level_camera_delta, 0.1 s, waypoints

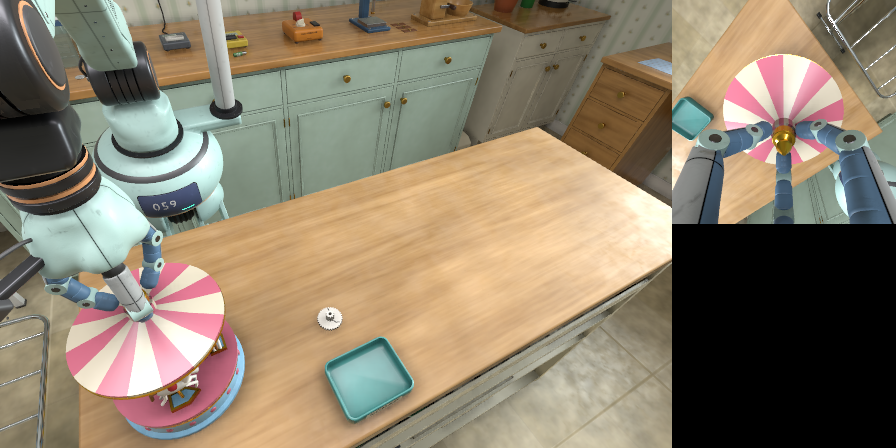R -210 335 212, -1 100 0, -69 0 73, 30, tips 0 -23 146, 20 12 146, -21 11 147. Base. Camera 548, 2 71 70, 100 -3 0

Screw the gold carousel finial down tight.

R500500500500437500501t500500500i501500501m500500500 B500500500
